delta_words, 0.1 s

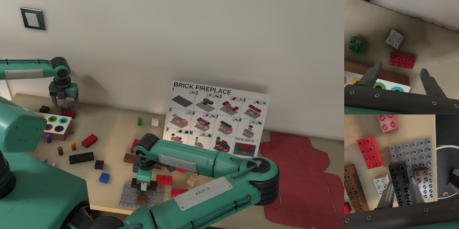R 4 959 636, 0 100 0, -10 0 -99, 30. L -375 949 1011, 0 100 0, 100 0 2, 82. Base. Camera 1012, 8 68 73, 99 -11 0

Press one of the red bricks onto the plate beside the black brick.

R right 1 down 17 close 30 L right 1 down 26 away 1 cw 1 B500500500
